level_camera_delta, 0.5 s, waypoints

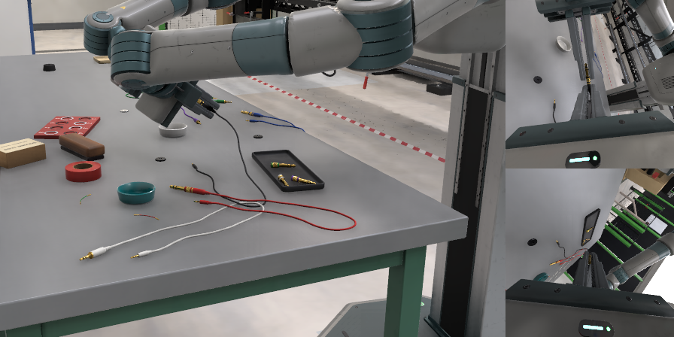R -103 272 1220, 75 37 -55, 56 -80 22, 9. L -77 282 1191, 35 46 82, 55 -80 22, 7. Base. Camera 387, 0 32 95, 100 -1 0

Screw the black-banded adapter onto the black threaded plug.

R500500499554527460499 L500500499500500500493 B500500500
